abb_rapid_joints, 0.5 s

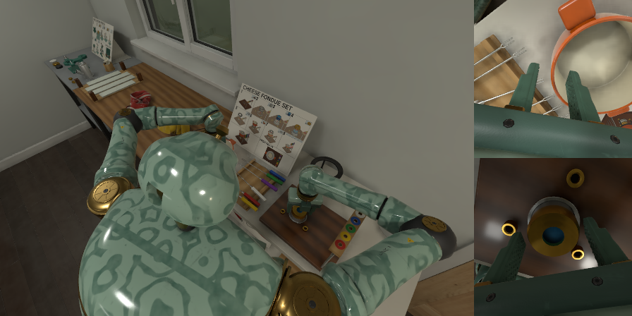R joints 101 43 -106 116 108 -89 80, 439 -173 64, 2 1 -100, 34 -94 -1, 71. L joints 104 46 -101 100 -118 98 -37, 512 236 115, -1 0 -100, 87 50 -1, 34. Torso joints 275. Base. Camera -14 -175 824, 57 34 -75, 47 -88 -4
T_ROB_R: MoveAbsJ [100.6,43.2,-106.3,116.2,108.4,-88.7,80.1], vmax, fine, tool0;
T_ROB_R: g_MoveTo 70.5;
T_ROB_L: MoveAbsJ [104.2,46.3,-101.1,99.7,-117.9,98.0,-36.9], vmax, fine, tool0;
T_ROB_L: g_MoveTo 33.6;
Set_torso [275.1];
Set_base [0.0,0.0,0.0];

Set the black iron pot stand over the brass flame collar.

T_ROB_R: MoveAbsJ [104.8,43.4,-104.5,113.1,113.6,-91.1,79.4], vmax, fine, tool0;
T_ROB_R: g_MoveTo 51.5;
T_ROB_L: MoveAbsJ [104.2,46.2,-101.1,99.6,-117.8,98.0,-36.9], vmax, fine, tool0;
